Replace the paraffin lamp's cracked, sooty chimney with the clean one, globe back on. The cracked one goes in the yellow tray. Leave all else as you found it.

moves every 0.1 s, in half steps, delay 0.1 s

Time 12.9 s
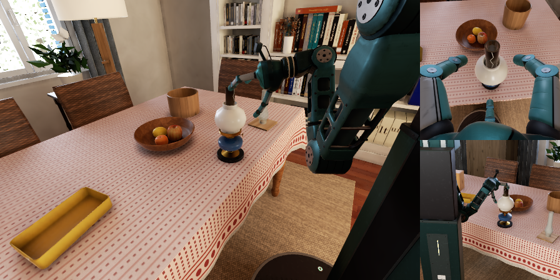C531 R529560420441558555580541543119t500445652i549528653m420546650e571583351

R521550488
R512534495
R507518499
R504510500
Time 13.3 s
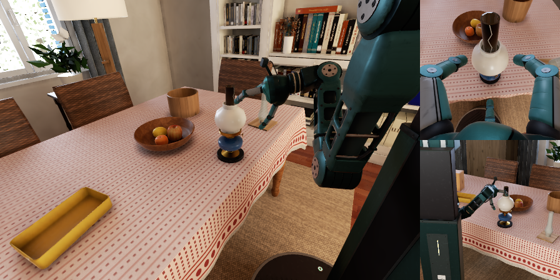C531 R532568418441559555581540543119t500445652i549528653m420546650e571584344

R500506500
hold
hold
hold
R492512507
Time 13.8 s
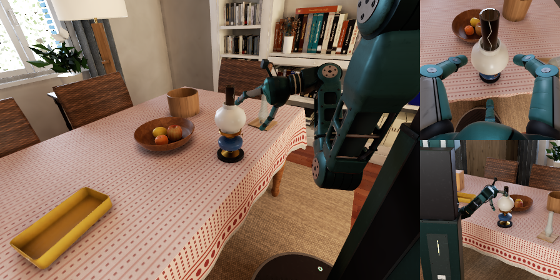C531 R532568418441559555581540543119t500445652i549528653m420546650e571584343

R483522516
R469534527
R458540535
R456534541
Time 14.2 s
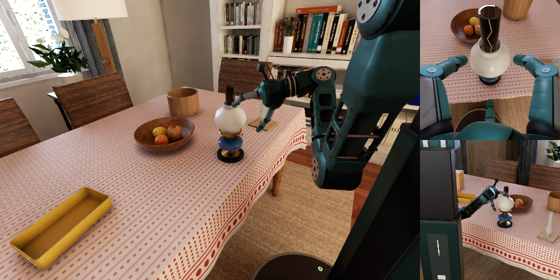C531 R528573422441559555581540543119t500445652i549528653m420546650e570584344

R458524540
R467512531
R479506521
R488504512
